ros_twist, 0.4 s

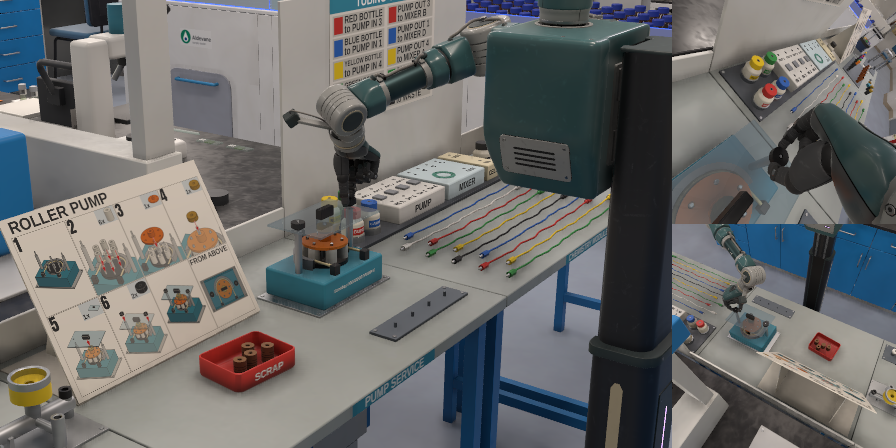R 545 -174 165, 0 0 -100, 33 -94 0, 11, tips 17 28 124, 16 64 125, 7 45 63, -10 43 56, -22 42 51. Base. Camera -528 1342 768, 56 -76 -33, -81 -59 0

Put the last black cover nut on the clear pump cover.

twist: {linear: {x: -0.002, y: -0.001, z: 0.000}, angular: {x: 0.00, y: 0.00, z: 1.30}}
gripper: {position: 0.015}
thumb: {thumb_x: 0.000, thumb_y: -0.019, thumb_z: 0.004}
index: {index_x: 0.000, index_y: 0.022, index_z: 0.003}
middle: {middle_x: 0.000, middle_y: 0.000, middle_z: 0.000}
ring: {ring_x: 0.000, ring_y: 0.000, ring_z: 0.000}
little: {little_x: 0.000, little_y: 0.000, little_z: 0.000}
cmd_vel: {linear: {x: 0.000, y: 0.000}, angular: {z: 0.000}}
